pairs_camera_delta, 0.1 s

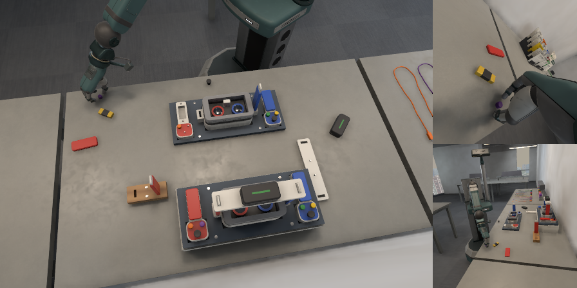R -421 -174 940, -16 32 93, -65 68 -34, 18, tips 15 24 124, 15 70 125, 6 44 74. Base. Camera 826, 3 -39 -92

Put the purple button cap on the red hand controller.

position x=+0 y=+1 z=+3 grip=-6 thumb thumb_x=+0 thumb_y=+4 thumb_z=+0 index index_x=+0 index_y=-5 index_z=+0 middle middle_x=+0 middle_y=+0 middle_z=-1 | base forward=+0 left=+0 turn_left=+0.0
